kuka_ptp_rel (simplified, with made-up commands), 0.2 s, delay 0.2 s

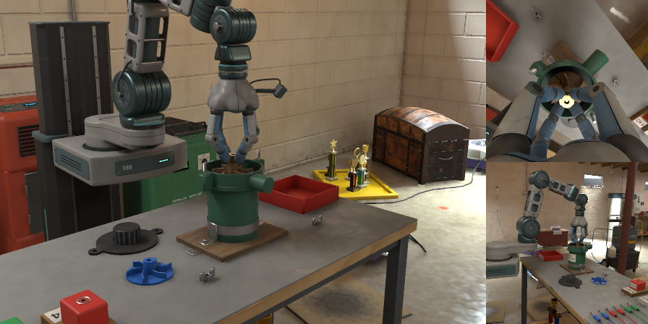R joints -3 -2 5 111 1 64 92, 558 33 192, 0 0 -100, 4 -100 0, 19, tips 0 -19 155, 19 0 156, 0 19 156, -20 0 157. Torso joints 577. Base. Camera 1438 -670 486, -74 62 -27, 64 77 0

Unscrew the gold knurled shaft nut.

PTP_REL {A1 3.08, A2 -4.56, A3 0.36, A4 -0.45, A5 0.15, A6 0.08, A7 -22.02}
GRIP(4.3)
